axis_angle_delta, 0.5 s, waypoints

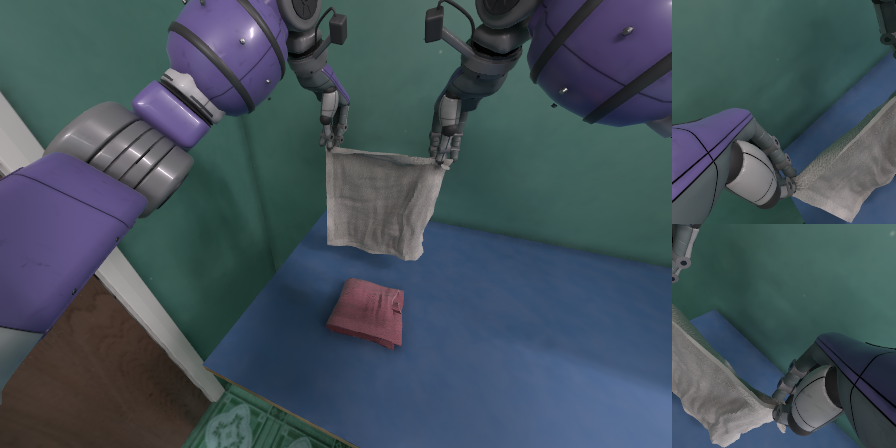R 636 -59 1066, -12 0 -99, 99 8 -12, 0, tips 14 41 123, 21 56 125, 4 55 125, -12 52 122. L 662 149 1066, -12 4 -99, -95 30 12, 0, tips 16 -43 123, 21 -56 126, 4 -54 124, -12 -51 122. Base. Head 14 36. Camera 203 22 1200, 79 20 -58, 25 -97 0

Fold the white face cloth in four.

right position: -0.6 -0.4 0.8; rotation: -0.29 0.96 0.00 1.1; thumb: 0.3 1.1 -0.4; index: -0.1 -0.8 -0.3; middle: 0.0 -0.3 -0.1; ring: 0.0 0.0 0.0
left position: -0.6 -0.2 0.7; rotation: 0.17 0.98 0.12 0.8; thumb: 0.0 -0.9 -0.3; index: -0.1 1.0 -0.3; middle: 0.0 0.2 -0.1; ring: 0.0 0.1 0.0
base: 0.0 0.0 0.0
head: 0.2 -0.1
